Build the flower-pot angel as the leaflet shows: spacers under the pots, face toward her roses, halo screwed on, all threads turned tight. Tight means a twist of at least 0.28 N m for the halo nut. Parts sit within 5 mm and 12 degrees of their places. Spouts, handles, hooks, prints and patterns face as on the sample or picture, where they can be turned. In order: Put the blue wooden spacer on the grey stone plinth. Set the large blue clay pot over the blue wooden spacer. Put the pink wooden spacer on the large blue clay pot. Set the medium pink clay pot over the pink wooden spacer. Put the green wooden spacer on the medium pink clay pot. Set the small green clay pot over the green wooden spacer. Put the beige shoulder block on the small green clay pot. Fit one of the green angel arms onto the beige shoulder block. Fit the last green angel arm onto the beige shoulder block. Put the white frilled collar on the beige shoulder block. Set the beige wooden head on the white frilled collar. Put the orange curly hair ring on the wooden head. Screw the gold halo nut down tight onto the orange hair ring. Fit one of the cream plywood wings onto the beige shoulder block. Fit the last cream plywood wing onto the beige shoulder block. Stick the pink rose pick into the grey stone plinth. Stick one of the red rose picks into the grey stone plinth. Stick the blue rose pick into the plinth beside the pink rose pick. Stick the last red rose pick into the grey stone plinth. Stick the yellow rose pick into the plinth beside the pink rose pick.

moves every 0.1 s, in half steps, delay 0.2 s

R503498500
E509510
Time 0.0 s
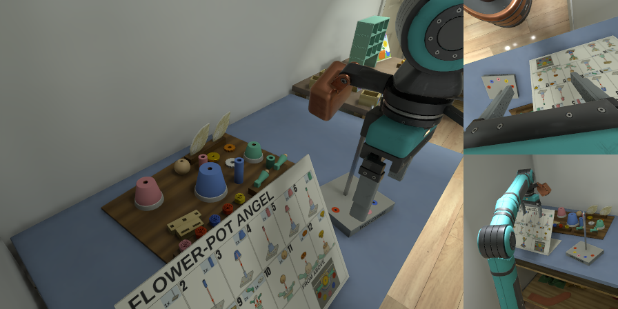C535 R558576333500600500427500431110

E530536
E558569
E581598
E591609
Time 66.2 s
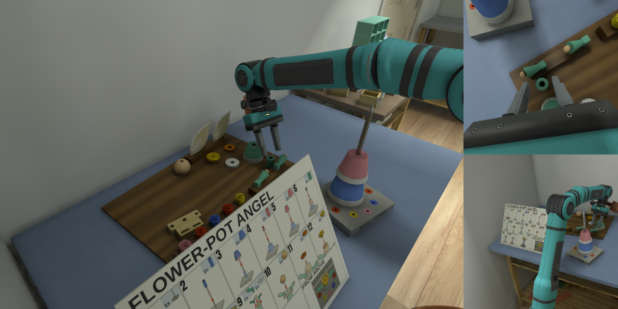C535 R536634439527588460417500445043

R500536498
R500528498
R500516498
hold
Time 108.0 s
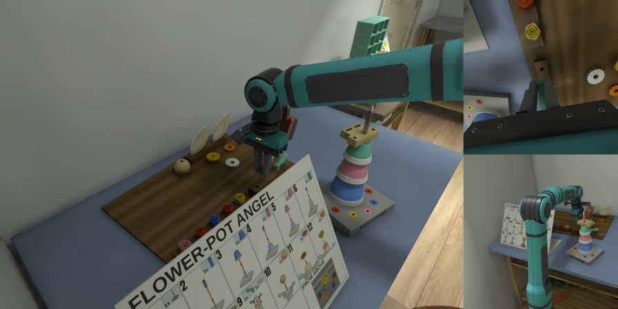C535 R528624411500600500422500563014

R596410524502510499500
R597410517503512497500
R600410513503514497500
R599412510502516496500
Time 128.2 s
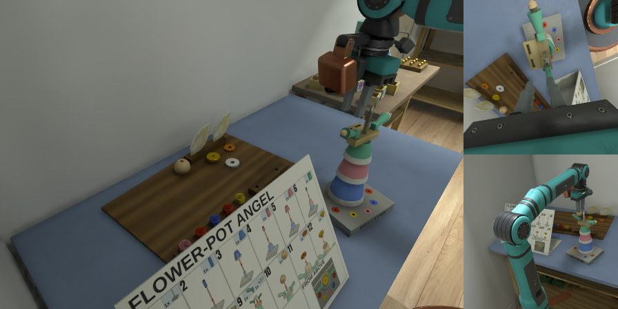C535 R565579406496600497552500415057

R401560559
R406572557501498498500
R411580553
R416588551
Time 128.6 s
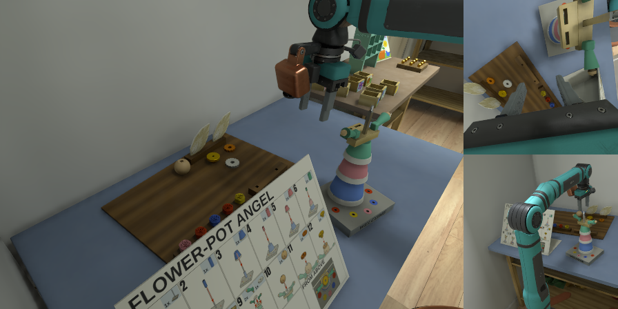C535 R549588415497600497553499415058

R420592549503498499500
R421594547
R419594546
R419594548
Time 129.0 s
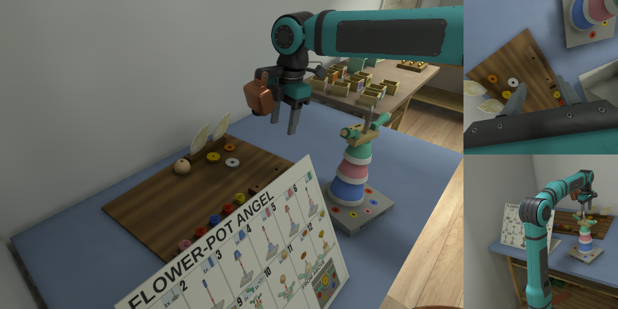C535 R533607425498600498554500416058

R421594549
R422594547501498498500
R423594546
R428588542503498499500
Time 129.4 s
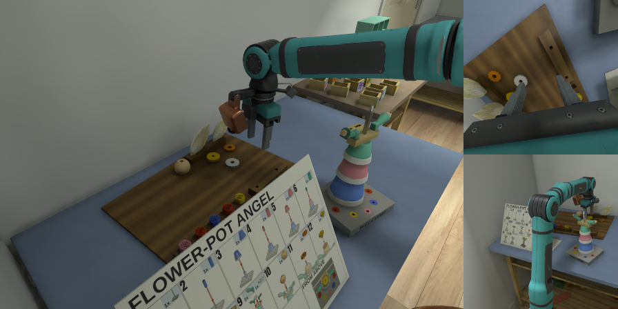C535 R519624434499600499554499416058

R436578540
R451560530
R466542523
R482522512500500500500
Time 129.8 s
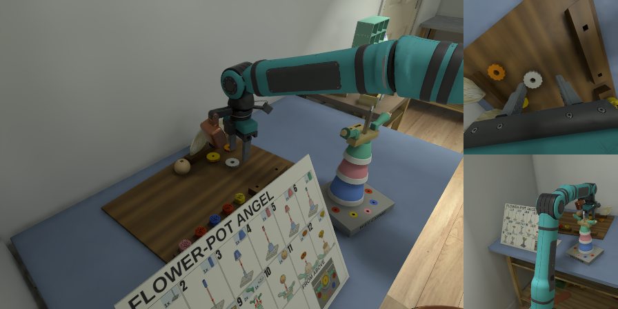C535 R508637441500600499555500416058

hold
hold
R501496498
hold
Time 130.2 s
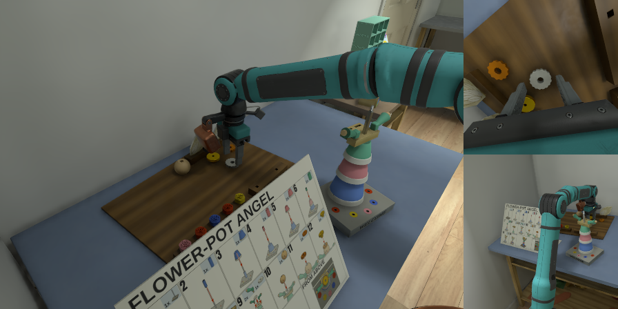C535 R506639442500600499555500416058

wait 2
R502510501
R502520501
R502528501
R501524498
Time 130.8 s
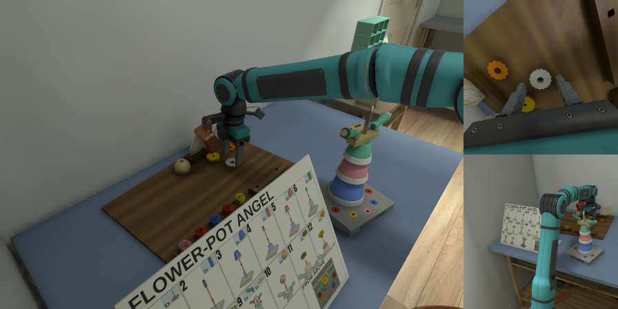C535 R506641442500600499555500416058

R501516498
hold
hold
hold
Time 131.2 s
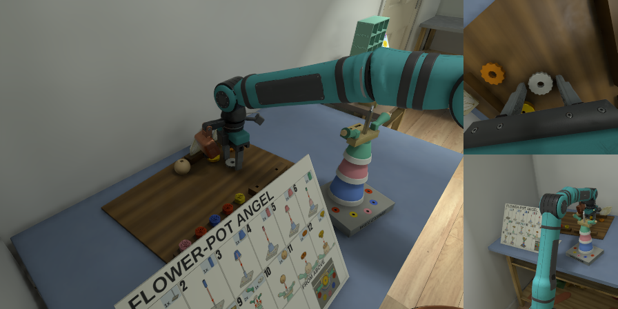C535 R506645442500600499555500416058

R503496499500500500494
hold
R503496499500500500494
hold
R500498500502500501494
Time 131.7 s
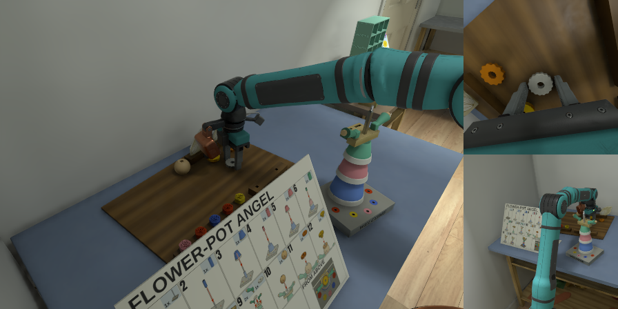C535 R506645442500600499555500416046

hold
R501498498500500500494
hold
R501498498500500500494
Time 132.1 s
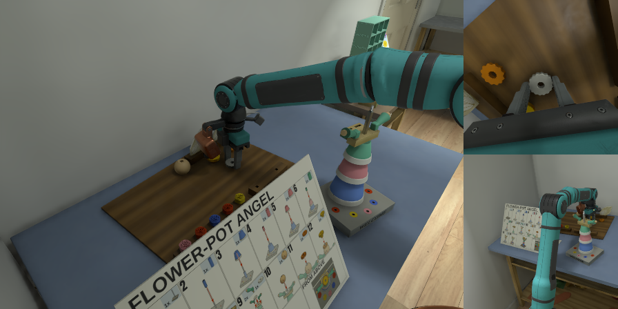C535 R506645442499600500555500416043

hold
hold
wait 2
R503480499
R507462497
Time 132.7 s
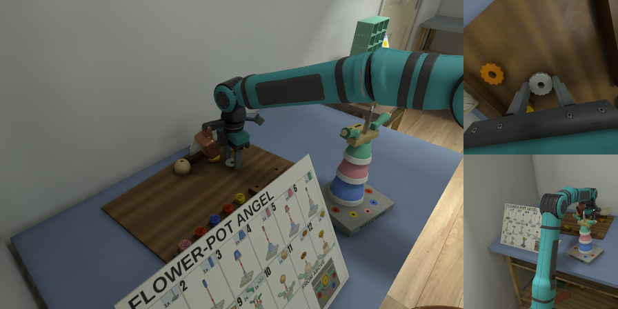C535 R506645442500600500555500416043

R521442490
R538432479
R556418470
R567406463
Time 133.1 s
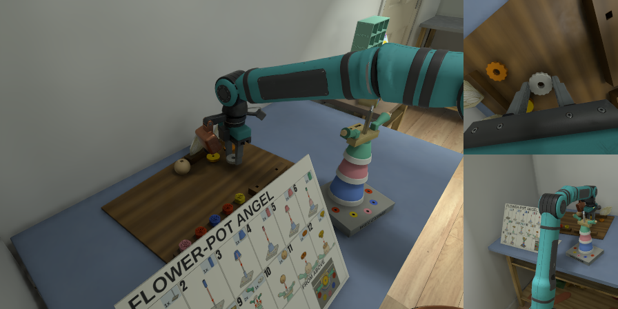C535 R510635440500600500555500416043

R575400458
R579400456
R582402456
R585402455
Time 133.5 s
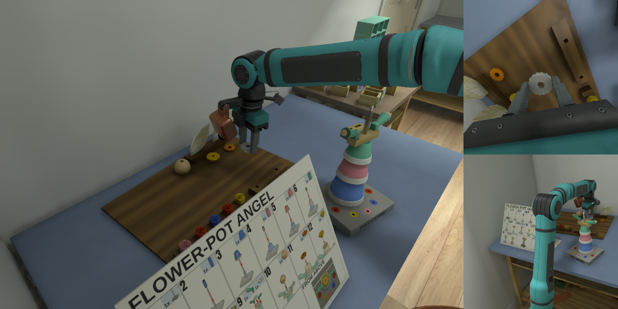C535 R521621434499600500555500416043

R587406454
R588408453
R588408453
R588408453
